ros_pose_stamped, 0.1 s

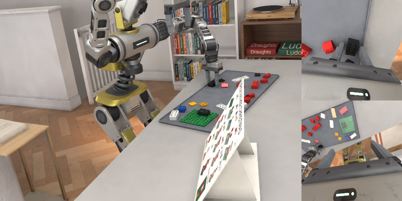R 396 -75 428, 0 0 -100, 0 -100 0, 110. L 284 338 26, 0 0 -100, -99 15 0, 46. Base. Camera 1234 -1235 717, -62 69 -38, 77 62 -13
right_pose: {position: {x: 0.3962, y: -0.0752, z: 0.4285}, orientation: {x: -1.000, y: 0.001, z: -0.001, w: 0.001}}
right_gripper: {position: 0.1100}
left_pose: {position: {x: 0.2841, y: 0.3382, z: 0.0257}, orientation: {x: -0.653, y: 0.757, z: 0.000, w: 0.000}}
left_gripper: {position: 0.0464}
base: {forward: 0.0000, left: 0.0000, turn_left: 0.000}

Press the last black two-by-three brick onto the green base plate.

left_pose: {position: {x: 0.2842, y: 0.3382, z: 0.0256}, orientation: {x: -0.653, y: 0.757, z: 0.000, w: 0.000}}
left_gripper: {position: 0.0064}
